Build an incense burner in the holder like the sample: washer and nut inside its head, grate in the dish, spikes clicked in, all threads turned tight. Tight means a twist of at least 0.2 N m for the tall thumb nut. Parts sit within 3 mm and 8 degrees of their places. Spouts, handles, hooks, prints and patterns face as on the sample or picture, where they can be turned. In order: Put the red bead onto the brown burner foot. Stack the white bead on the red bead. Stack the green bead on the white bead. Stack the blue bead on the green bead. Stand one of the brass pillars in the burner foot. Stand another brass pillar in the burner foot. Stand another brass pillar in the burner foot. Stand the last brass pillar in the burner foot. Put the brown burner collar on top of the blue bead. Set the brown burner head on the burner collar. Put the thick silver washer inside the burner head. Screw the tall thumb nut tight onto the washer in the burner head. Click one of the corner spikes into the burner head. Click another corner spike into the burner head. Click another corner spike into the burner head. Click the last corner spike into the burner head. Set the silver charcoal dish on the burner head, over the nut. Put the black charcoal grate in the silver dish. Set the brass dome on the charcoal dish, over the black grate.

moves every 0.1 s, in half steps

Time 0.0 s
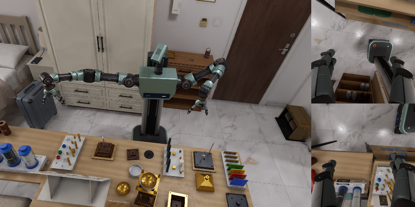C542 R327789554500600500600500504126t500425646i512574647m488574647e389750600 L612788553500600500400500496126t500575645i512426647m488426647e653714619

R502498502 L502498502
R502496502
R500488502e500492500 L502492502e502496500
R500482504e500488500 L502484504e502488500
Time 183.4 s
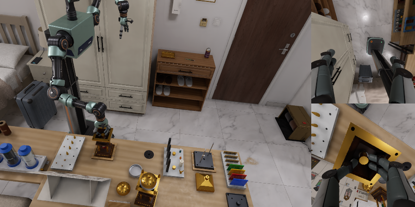C542 R433790488500600500583500555025t500479645i512521646m488521646e359730518 L448698694500600500476500403126t500575645i512426647m488426647e396624751

R500500500500390502500
R500498500500390502500
R500498500500390500500
R500498500500390500500
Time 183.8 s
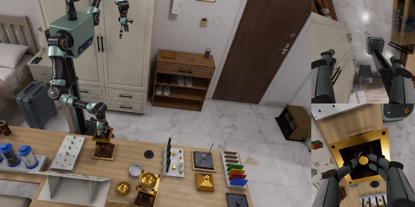C542 R433790487500600500517500599025t500479645i512521646m488521646e360730518 L448698694500600500476500403126t500575645i512426647m488426647e396624751

R500498500500390500500
R500496502500388500500
R500498502500386500500
R498500502500394500500
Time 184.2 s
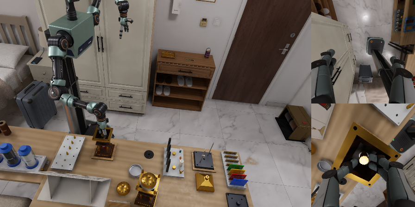C542 R434790487499600500439500580025t500479645i512521646m488521646e361731519 L448698693500600500476500403126t500575645i512426647m488426647e396624751

R498502502500436500500
R498506500500476500500
hold
hold
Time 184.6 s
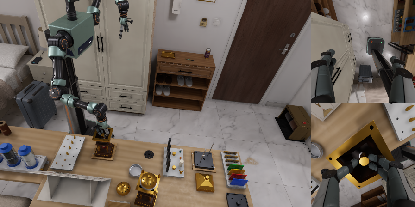C542 R434792487499600500419500559025t500479645i512521646m488521646e361731519 L448698694500600500476500403126t500575645i512426647m488426647e396624751

hold
hold
hold
R496500500
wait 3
Rt500504500i500495500m500496500
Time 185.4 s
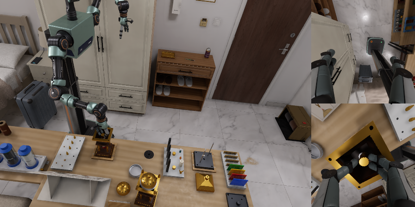C542 R434792487499600500419500559025t500479645i512521646m488521646e361731519 L448698693500600500476500403126t500575645i512426647m488426647e396624751

R498500500500506498500
R498500500500542498500
R496498500500580500500t500505498i500496498m500497499
R496498500500600500500t500519492i500486495m500486495
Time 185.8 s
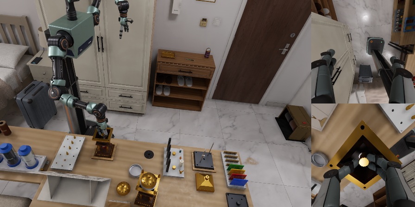C542 R433792487500600500440500580019t500482645i512516646m488518646e360731519 L448698694500600500476500403126t500575645i512426647m488426647e396624751

R498498500500604500500t500523489i500483493m500482493
R498498500500602500500t500521490i500485494
R498496502500604498500t500520491i500485494
R498496502498604498500
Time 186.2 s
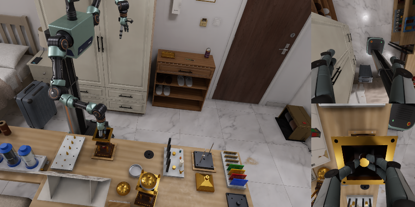C542 R433792487500600500512500599015t500484644i512515646m488517646e360731519 L448698693500600500475500403126t500575645i512426647m488426647e396624751

R498496502500604500500t500522489i500483493m500481492
R498496502500604500500t500518492i500486495m500484494
R498496500500604498500t500520490i500485494m500483493
R498496500498602498500t500517492i500487495m500485494
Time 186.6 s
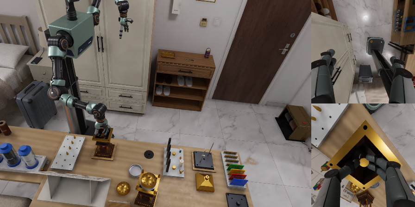C542 R433792488500600500577500563015t500484644i512515646m488517646e359731519 L448698694500600500476500403126t500575645i512426647m488426647e396624751

R498496500498606500500t500519491i500485494m500484494
R500498500500604500500t500521490i500484494m500482493
R500498500500604498500t500522489i500483493m500481492
R498496500500602498500
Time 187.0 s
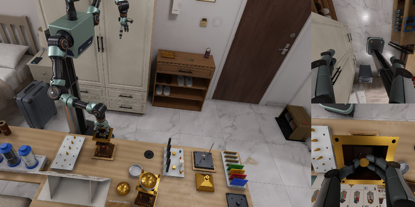C542 R433792488500600500600500491014t500484644i512514646m488517646e359731519 L448698694500600500476500403126t500575645i512426647m488426647e396624751

R498496500500604500500i500484494m500482493
R498496500500606500500t500521490
R498496500498604500500
R498498498498604500500
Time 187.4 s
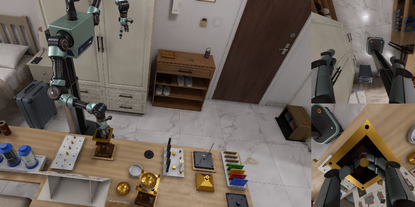C542 R433792488500600500566500425014t500484644i512514646m488517646e359731519 L448698694500600500476500403126t500575645i512426647m488426647e396624751

R498498498500604500500t500520491i500486494m500483494
R498496498500606500500t500519491m500484494
R498498500500604500500
R498498500500604500500t500518492i500487495m500485494
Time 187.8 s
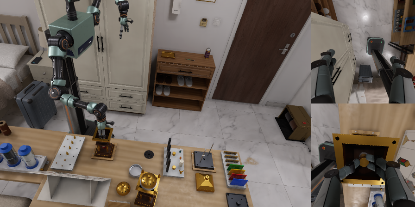C542 R434792488500600500496500400015t500484644i512514646m488517646e360731519 L448698694500600500476500403126t500575645i512426647m488426647e396624752

R496498500500604500500t500516493i500489496m500487495
R496498500500606500500t500512495i500493497m500490496
R496498500500604500500t500513495i500491497m500489496
R496498500500604500500t500515493i500489496m500487495
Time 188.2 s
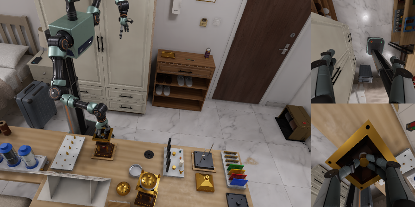C542 R434792488500600500427500431015t500484645i512515646m488517646e361731519 L448698693500600500476500403126t500575645i512426647m488426647e396624752

R496498500500602500500t500518492i500487495m500485494
R496498500500604500500
R496498500500598500500i500488495
R496498502500564500500t500517492
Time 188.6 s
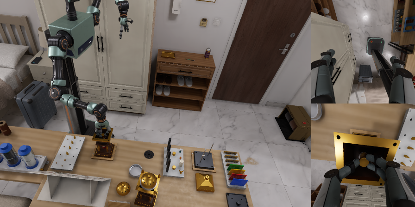C542 R434792487500600500400500498015t500484645i512514646m488517646e361731519 L448698693500600500475500403126t500575645i512426647m488426647e396624752

hold
R498498502500504500500
hold
Rt500513495i500491497m500489496
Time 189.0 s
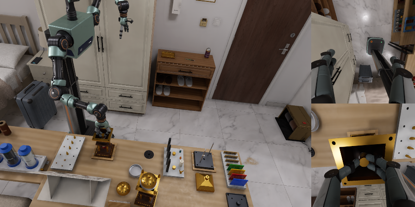C542 R434792487500600500400500509015t500484645i512514646m488517646e361731519 L448698693500600500475500403126t500575645i512426647m488426647e396624752

R496496502t500505499i500497499m500496499
R496494502t500499500i500501500m500501500
R498490502t500498500i500502500m500502500
R498486502500492500500t500498500i500503500m500503500
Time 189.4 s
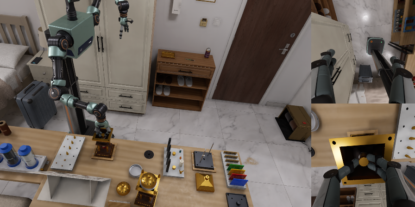C542 R434792487499600500400499508020t500481645i512517646m488519646e361731519 L448698693500600500476500403126t500575645i512426647m488426647e396624752

R498486504500454500500
R498492504500414500500m500501500
R498498502500394500500t500499500i500502500
R498500502500388500500t500498500i500502500
